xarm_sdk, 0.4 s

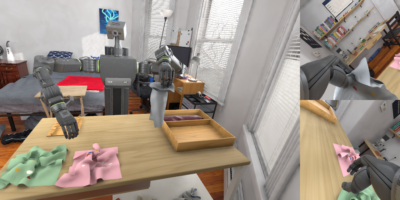R 629 -238 72, 5 4 -100, 77 64 7, 28, tips 13 19 104, 18 60 105, 3 60 105, -11 60 102, -23 62 92. L 650 168 312, 37 -6 -93, -92 15 -37, 0, tips 13 -32 104, 18 -45 106, 5 -44 105, -11 -40 103, -23 -40 92. Base. Camera 1273 -71 499, -89 26 -37, 25 96 8
right.set_servo_cartesian([629.3, -237.6, 72.2, 176.2, -0.2, 129.9])
right.set_gripper_position(295)
right.move_thumb(12.8, 19.0, 104.3)
right.move_index(17.6, 59.6, 105.0)
right.move_middle(3.5, 59.5, 105.0)
right.move_ring(-10.7, 60.3, 102.1)
right.move_little(-23.3, 61.6, 92.0)
left.set_servo_cartesian([650.1, 167.7, 312.0, -158.1, 0.1, -99.4])
left.set_gripper_position(3)
left.move_thumb(13.0, -31.6, 104.1)
left.move_index(17.6, -45.4, 106.4)
left.move_middle(4.6, -43.6, 105.2)
left.move_ring(-11.3, -39.7, 102.8)
left.move_little(-23.1, -39.6, 92.1)
base.move(0.0, 0.0, 0.0)

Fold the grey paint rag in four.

right.set_servo_cartesian([629.1, -237.8, 72.0, 176.2, -0.2, 129.9])
right.set_gripper_position(296)
right.move_thumb(12.3, 18.8, 104.0)
right.move_index(17.6, 59.4, 105.0)
right.move_middle(3.4, 58.9, 104.5)
right.move_little(-23.2, 61.5, 92.0)
left.set_servo_cartesian([653.7, 178.9, 315.9, -158.2, 0.2, -93.9])
left.set_gripper_position(0)
left.move_thumb(19.3, -70.9, 78.9)
left.move_index(15.5, -18.5, 92.1)
left.move_middle(4.1, -31.9, 98.6)
left.move_ring(-10.8, -38.8, 102.1)
left.move_little(-23.1, -40.1, 92.1)
base.move(-0.1, 0.0, 0.0)
